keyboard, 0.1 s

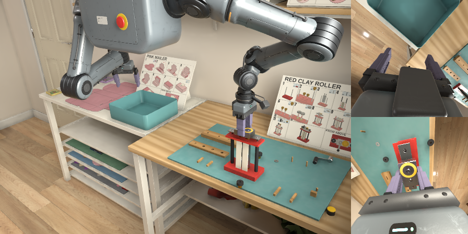R 222 587 1081, 1 100 1, -65 1 -76, 40. L -273 517 1511, 6 97 25, 98 -1 -19, 94. Base. Camera 783, -3 43 90, 100 7 0

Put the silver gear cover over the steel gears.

R> f2 x40
